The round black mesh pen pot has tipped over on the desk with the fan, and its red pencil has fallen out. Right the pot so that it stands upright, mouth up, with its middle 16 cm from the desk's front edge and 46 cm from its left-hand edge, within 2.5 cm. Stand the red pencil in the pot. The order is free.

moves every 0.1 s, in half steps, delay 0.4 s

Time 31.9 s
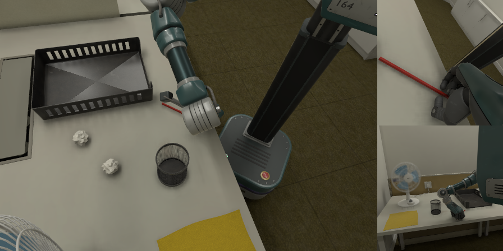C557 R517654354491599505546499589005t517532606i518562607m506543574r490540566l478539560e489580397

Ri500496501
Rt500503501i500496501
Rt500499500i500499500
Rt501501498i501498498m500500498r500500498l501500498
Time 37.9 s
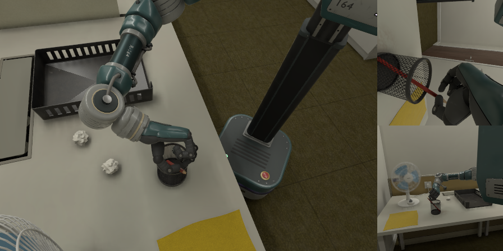C557 R504622301541565435584501554004t518532607i518559608m506543569r490541561l478540555e488577391

Rl500500501
hold
hold
R496482514t499495500i499505499
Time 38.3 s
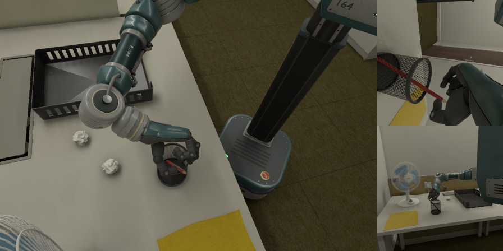C557 R504622301541565435584501554014t517526607i517567608m506543573r490540565l479539559e488577391

R488464527t500497500i500502499
R480448536t499493501i499507500
R480440538t498489504i498510504
R478428538t497485511i498515512
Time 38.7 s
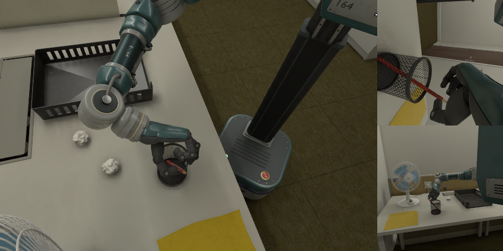C557 R504621301541565435584500554015t517526606i517568608m506544574r490540566l478539559e487576392

R480422536t499485515i499511514
R483430533t500491512
R487446525i500504505
R494470514i500503502
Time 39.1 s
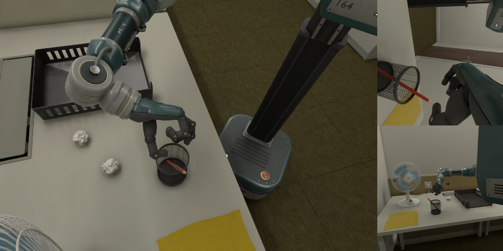C557 R499609309540565435585501553033t515514611i515580613m506544574r490540566l478539559e484570400

hold
Rt500499500
hold
R503498501
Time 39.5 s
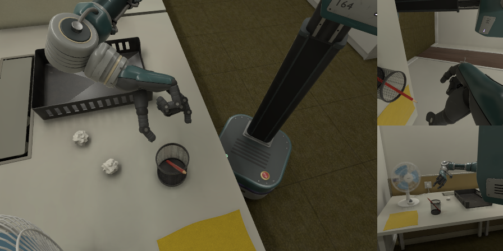C557 R496597314540565435584501554046t515505623i515589624m506544574r490540566l478539559e483565405

hold
hold
hold
hold
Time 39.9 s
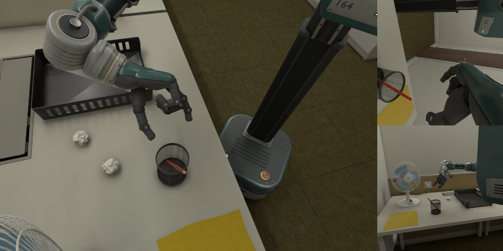C557 R496597314541565435584500554048t515504623i515589624m506544574r490540566l478539559e483565405

hold
hold
hold
hold
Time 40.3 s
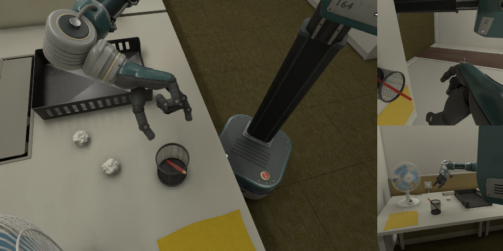C557 R496597314541565435584500554048t515504623i515589624m506544574r490540566l478539559e483565405

hold
hold
hold
hold
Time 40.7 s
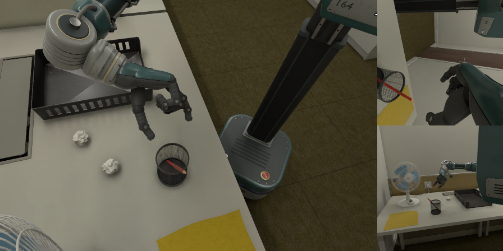C557 R496597314541565435584500554048t515504623i515589624m506544574r490540566l478539559e483565405

done
